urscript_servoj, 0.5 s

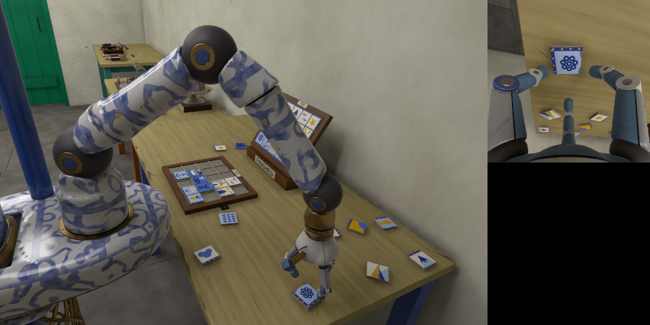R joints 30 46 -8 97 21 34 -125, 492 -278 50, 13 3 -99, 29 95 7, 72, tips 0 -44 147, 38 22 147, -38 22 147. Torso joints 584. Base. Camera 91 -673 626, 40 79 -47, 90 -43 4
servoj([0.5222, 0.8007, -0.1371, 1.6911, 0.3641, 0.5975, -2.1801])
rq_move(126)
set_thumb([0.000, -0.044, 0.147])
set_index([0.038, 0.022, 0.147])
set_middle([-0.038, 0.022, 0.147])
set_torso([0.584])
set_base([0.000, 0.000, 0.0000])

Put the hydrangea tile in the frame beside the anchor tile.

servoj([0.5242, 0.8841, -0.1197, 1.6360, 0.3686, 0.5661, -2.1728])
rq_move(133)
set_thumb([0.000, -0.041, 0.147])
set_index([0.035, 0.020, 0.147])
set_middle([-0.036, 0.021, 0.147])
set_base([0.000, 0.000, 0.0001])
